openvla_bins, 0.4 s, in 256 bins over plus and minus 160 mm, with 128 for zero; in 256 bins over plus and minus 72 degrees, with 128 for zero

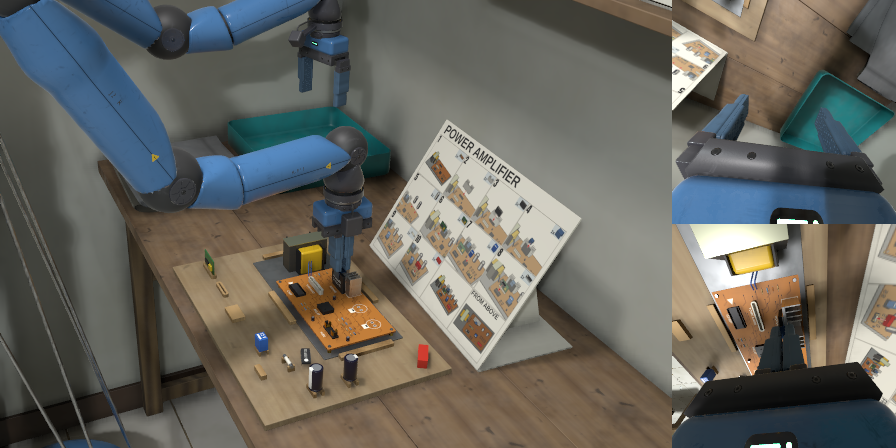R 8 68 1478, -4 87 49, 89 -19 41, 7. L -28 -269 1675, -4 87 49, -68 -39 62, 94. Base. Camera 870, 4 -87 -49

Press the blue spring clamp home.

128 133 131 128 128 128 23 128 128 128 128 128 128 255 128 128 128
